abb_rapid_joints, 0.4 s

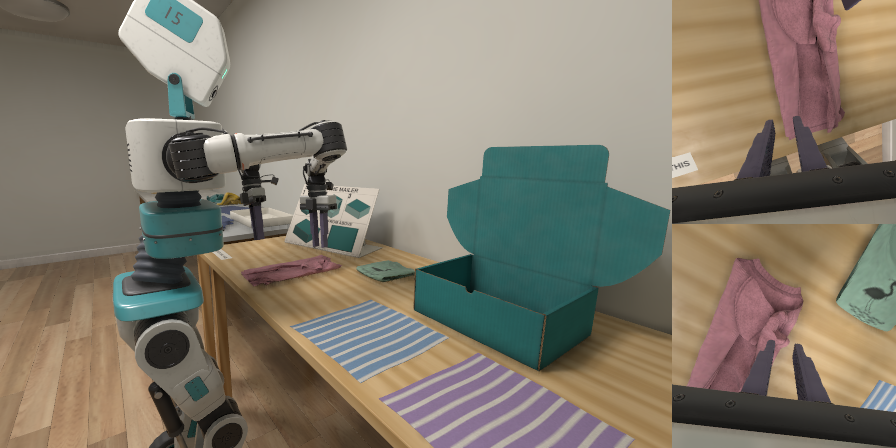R joints 98 13 -108 86 -82 79 51, 470 -43 104, 1 -7 -100, 34 -94 7, 28. L joints 109 46 -117 136 -89 58 85, 305 106 120, 0 -24 -97, -3 -97 24, 28. Torso joints 375. Base. Camera -98 -1043 405, 52 83 -20, 84 -54 0
T_ROB_R: MoveAbsJ [98.4,12.8,-108.0,86.1,-82.1,78.6,51.2], vmax, fine, tool0;
T_ROB_R: g_MoveTo 27.7;
T_ROB_L: MoveAbsJ [109.3,45.7,-116.9,136.0,-89.1,57.9,84.9], vmax, fine, tool0;
T_ROB_L: g_MoveTo 28.1;
Set_torso [374.9];
Set_base [0.0,0.0,0.0];

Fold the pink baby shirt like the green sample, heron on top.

T_ROB_R: MoveAbsJ [98.3,18.8,-106.9,91.9,-82.3,76.3,46.1], vmax, fine, tool0;
T_ROB_L: MoveAbsJ [110.8,40.0,-115.7,121.6,-81.6,68.1,71.3], vmax, fine, tool0;
